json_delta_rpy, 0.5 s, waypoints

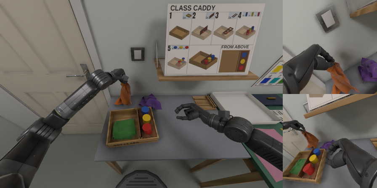R 387 -195 181, 12 81 -57, 99 -8 9, 19, tips 15 30 125, 24 63 125, 6 63 126, -10 41 66, -21 39 60. L 609 105 231, 38 -24 -89, -91 8 -40, 0, tips 13 -39 125, 24 -48 125, 6 -53 125, -10 -43 56, -22 -41 51. Base. Head 0 42. Camera 93 -1 613, 72 0 -70, 0 -100 0

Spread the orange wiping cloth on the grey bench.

{"right": {"position": {"x": 0.0, "y": -0.1, "z": 0.0}, "rotation": {"roll": -0.1, "pitch": -0.1, "yaw": 0.0}, "thumb": {"thumb_x": 0.1, "thumb_y": 0.4, "thumb_z": -0.3}, "ring": {"ring_x": 0.0, "ring_y": 0.0, "ring_z": -0.4}, "little": {"little_x": 0.3, "little_y": -0.1, "little_z": 0.1}}, "left": {"position": {"x": -22.3, "y": 9.6, "z": 72.5}, "rotation": {"roll": -2.3, "pitch": -6.4, "yaw": -9.6}, "thumb": {"thumb_x": 2.4, "thumb_y": -14.8, "thumb_z": -4.8}, "index": {"index_x": -1.8, "index_y": 5.4, "index_z": -1.4}, "middle": {"middle_x": 0.4, "middle_y": 5.4, "middle_z": -2.1}, "ring": {"ring_x": -0.2, "ring_y": 0.5, "ring_z": 0.4}, "little": {"little_x": 0.4, "little_y": 0.0, "little_z": 0.0}}, "base": {"forward": -0.2, "left": 0.0, "turn_left": 0.0}}
